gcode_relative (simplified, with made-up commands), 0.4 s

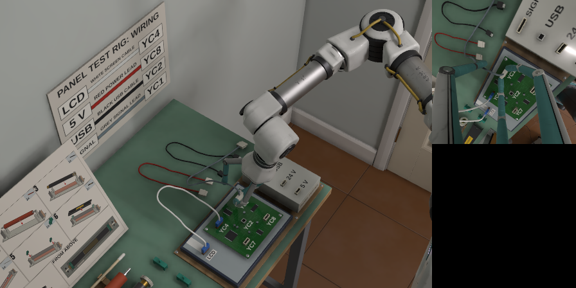R 518 -139 65, 29 -2 -96, -94 18 -29, 44, tips 0 -51 199, 16 1 200, -18 1 201. Base. Camera 142 731 1437, 29 -56 -78, -89 -46 0

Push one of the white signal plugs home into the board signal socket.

G91 G1 X0.8 Y0.3 Z-0.6 A1.1 B7.9 C0.0 S29.2
